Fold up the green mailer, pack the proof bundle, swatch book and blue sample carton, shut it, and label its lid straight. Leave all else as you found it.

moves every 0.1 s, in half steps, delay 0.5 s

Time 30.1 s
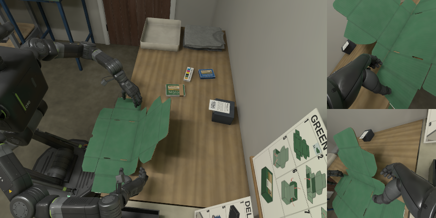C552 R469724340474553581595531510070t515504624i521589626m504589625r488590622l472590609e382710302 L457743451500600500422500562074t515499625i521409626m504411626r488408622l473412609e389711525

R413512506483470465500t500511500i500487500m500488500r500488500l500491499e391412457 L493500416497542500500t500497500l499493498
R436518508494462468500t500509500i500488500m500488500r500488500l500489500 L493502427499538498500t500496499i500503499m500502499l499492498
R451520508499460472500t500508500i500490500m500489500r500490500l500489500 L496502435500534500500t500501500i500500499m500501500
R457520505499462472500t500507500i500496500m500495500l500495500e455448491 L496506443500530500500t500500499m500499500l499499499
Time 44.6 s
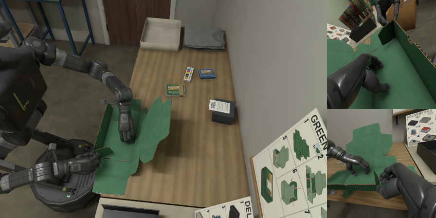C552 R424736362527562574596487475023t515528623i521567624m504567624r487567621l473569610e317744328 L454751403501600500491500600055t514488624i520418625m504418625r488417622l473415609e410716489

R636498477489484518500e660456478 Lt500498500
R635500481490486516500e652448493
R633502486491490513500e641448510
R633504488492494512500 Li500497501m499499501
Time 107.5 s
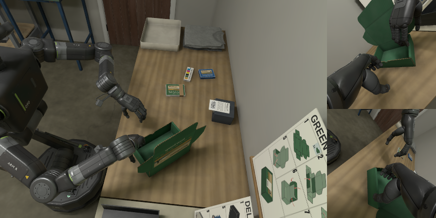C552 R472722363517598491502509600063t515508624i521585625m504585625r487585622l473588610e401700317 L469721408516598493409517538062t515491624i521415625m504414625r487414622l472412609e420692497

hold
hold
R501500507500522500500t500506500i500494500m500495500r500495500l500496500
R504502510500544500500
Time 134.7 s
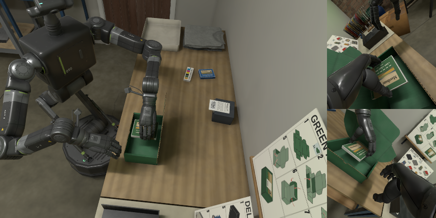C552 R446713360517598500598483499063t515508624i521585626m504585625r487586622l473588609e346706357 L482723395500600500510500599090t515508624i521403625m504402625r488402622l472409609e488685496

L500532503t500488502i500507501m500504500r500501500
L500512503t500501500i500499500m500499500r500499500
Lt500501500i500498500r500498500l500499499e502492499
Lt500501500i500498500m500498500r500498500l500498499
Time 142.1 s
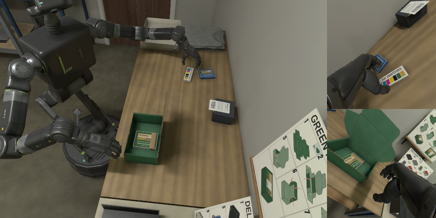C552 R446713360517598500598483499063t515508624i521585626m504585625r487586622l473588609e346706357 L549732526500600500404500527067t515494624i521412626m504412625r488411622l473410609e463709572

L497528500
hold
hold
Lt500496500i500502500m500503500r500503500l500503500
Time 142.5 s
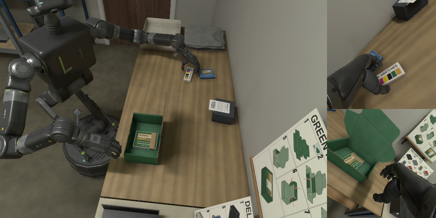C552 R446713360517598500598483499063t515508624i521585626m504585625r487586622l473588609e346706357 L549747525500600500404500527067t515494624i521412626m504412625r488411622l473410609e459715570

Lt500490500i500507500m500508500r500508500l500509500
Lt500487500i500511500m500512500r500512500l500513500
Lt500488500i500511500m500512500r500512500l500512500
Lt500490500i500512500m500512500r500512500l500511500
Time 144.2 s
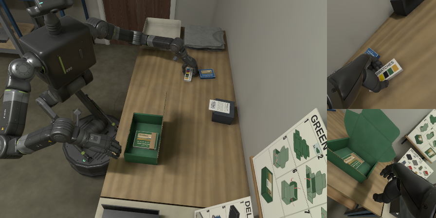C552 R446713360517598500598483499063t515508624i521585626m504585625r487586622l473588609e346706357 L549751525500600500404500527039t517479624i521426625m504426625r487427621l473429609e458716570

Lt500463487i500522494
L500498500t500464487m501511497
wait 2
L499454498t500464488i499521495
L497412500
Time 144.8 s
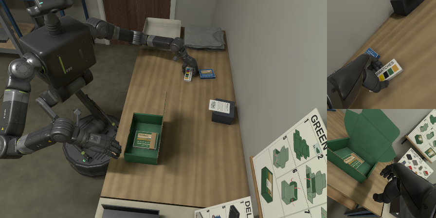C552 R446713360517598500598483499063t515508624i521585626m504585625r487586622l473588609e346706357 L549751525500600500404500527039t517480624i521426625m503426625r487427621l473430609e458716570

L499376498
L488380492500504500500
L466392466499512498500
L436416439500522500500t500465488i499520495
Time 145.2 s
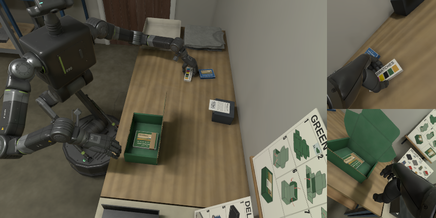C552 R446713360517598500598483499063t515508624i521585626m504585625r487586622l473588609e346706357 L549751525500600500404500527039t516480624i522426625m504426625r488427622l473430609e458716570

L409452410500532500500
L394478396500538500500e495516491
L383498387500542500500
L383500387498542501500
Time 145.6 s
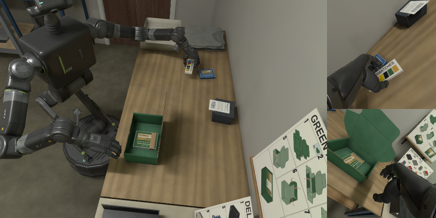C552 R446713360517598500598483499063t515508624i521585626m504585625r487586622l473588609e346706357 L548730525500600500404500528039t516480624i521426626m504426625r488427622l473430609e463709572

L383502387500542503500
L385500385500540503500
L386500387500540500500
L388500385498540501500
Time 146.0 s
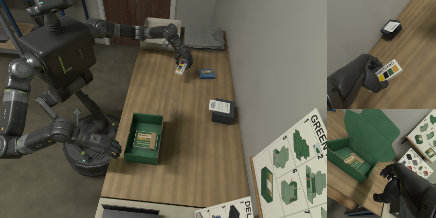C552 R446713360517598500598483499063t515508624i521585626m504585625r487586622l473588609e346706357 L531722508501600500412501547039t516480624i521426626m504426625r488427622l473430609e463708572

L390500381498542501500e529536417
L397500378498542501500e532538396
L412498367500544500500e535536375
L430496357500544500500
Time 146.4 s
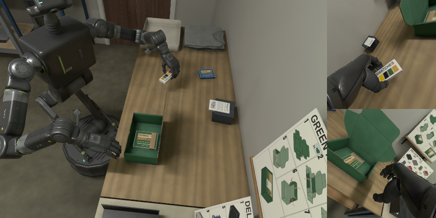C552 R446713360517598500598483499063t515508624i521585626m504585625r487586622l473588609e346706357 L510723487500600501427500568039t516480624i521426626m504426625r488427622l473430609e464712568

L451494349498542501500
L466494344498540501500
L476494344498540501500
L480494345499540498500
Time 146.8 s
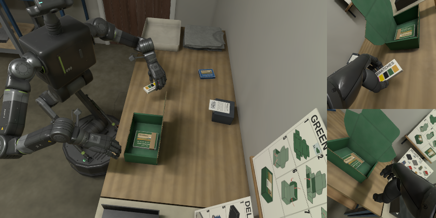C552 R446713360517598500598483499063t515508624i521585626m504585625r487586622l473588609e346706357 L488723462500600500450500587039t516480624i521426626m504426625r488427622l473430609e471719547

L490496350497540500500
L501498354497538500500
L516502362497536500500
L524506378497532500500
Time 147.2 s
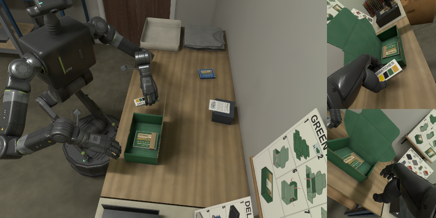C552 R446713359517598500598483499063t515508624i521585626m504585625r487586622l473588609e346706357 L481723437500600501472499596039t516480624i521426626m504426625r488427622l473430609e475720527

L522504418497522500500
L514502461
hold
hold
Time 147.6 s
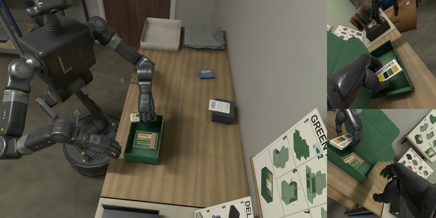C552 R446713359517598500598483499063t515508624i521585626m504585625r487586622l473588609e346706357 L479722409500600501497499600039t516480624i521426626m504426625r488427622l473430609e477715502

L503498503
hold
hold
hold
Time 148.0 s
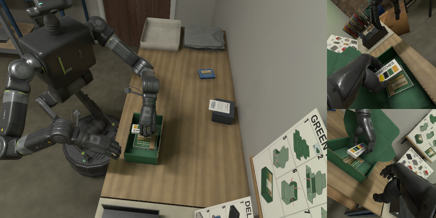C552 R446713359517598500598483499063t515508624i521585626m504585625r487586622l473588609e346706357 L482723394500600501510499599039t516480624i521426626m504426625r488427622l473430609e475708487

hold
R500496506 L501498507
hold
hold
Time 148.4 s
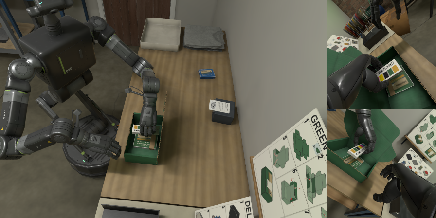C552 R446713359517598500598483499063t515508624i521585626m504585625r487586622l473588609e346706357 L483723394500600500510500600039t516480624i521426626m504426625r488427622l473430609e475708487

hold
L500536503
L500576503
L500602506
R501498504 L500592503t499465488i500520495
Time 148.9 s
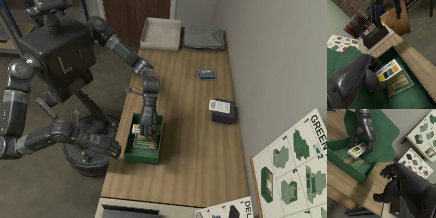C552 R446713360517598500598483499063t515508624i521585626m504585625r487586622l473588609e346706357 L483724395500600500510500600039t516480624i521426626m504426625r488427622l473430609e475708488

L500574503
L500556503t499473493i500515497m500508498r500504499
L498528501t500491498i500505499m500503499r500502500
Lt501500500i500499500m500499500r500499500l500499500
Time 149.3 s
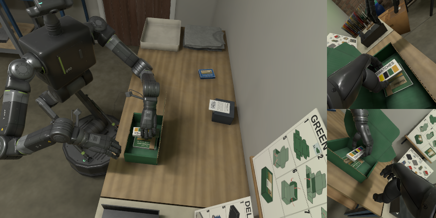C552 R446713360517598500598483499063t515508624i521585626m504585625r487586622l473588609e346706357 L483732395500600500510500600039t516480624i521426626m504426625r488427622l473430609e474711489

Lt501501500i500498500l500498500
Lt500501500i499498500m500498500r500498500l500497500
Lt500501500i499498500m500498500r500498500l500497500
Lt500506500i500495500m500494500r500495500l500493500
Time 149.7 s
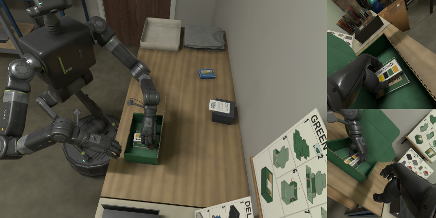C552 R446713360517598500598483499063t515508624i521585626m504585625r487586622l473588609e346706357 L483746395500600500510500600039t515480624i521426626m504426625r487427622l473430609e470717491

Lt500509500i500492500m500492500r500492500l500490500
Lt499506500i501495500m500494500
Lm500498500l500495500
Lt500499500l500496500
Lt500499500
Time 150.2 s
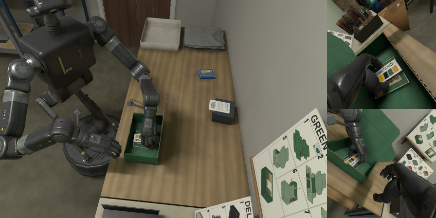C552 R446713360517598500598483499063t515508624i521585626m504585625r487586622l473588609e346706357 L483747395500600500510500600045t516483624i520423626m504423625r487424622l473427609e470718492

hold
hold
L500448503
L500400506t500503500i500497500m500497500r500497500l500497500
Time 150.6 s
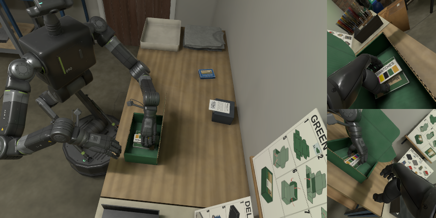C552 R446713360517598500598483499063t515508624i521585626m504585625r487586622l473588609e346706357 L483747395500600500510500600058t515490624i521417626m504417625r487417622l473416609e470718491

L496366517497496500500t500508500i500492500m500491500r500491500l500494499
L490378540500490500500t500514500i500486500m500486500r500486500l500490497
L483412584500478500500t500517500i500484500m500483500r500486499l499487495
L477448623501468502500t500517498i500483498m500483499r500486499l499487494
L480484652501460502500t500517494i500484494m500483495r500482495l500489494
L491494661501456502500t500513493i500487493m500487494r500485495l500488492
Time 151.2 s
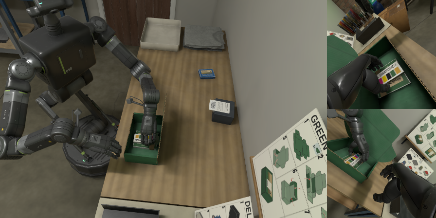C552 R446713360517598500598483499063t515508624i521585626m504585625r487586622l473588609e346706357 L483735395500600500510500600060t515491625i521416626m504416625r487415622l473412609e473713490

L502502662501456502500t500509495i500491495m500492496
L510504661501456502500i500494496l500495496
L514504660501458502500t498501499i500496497
L518504659501456502500i500496497
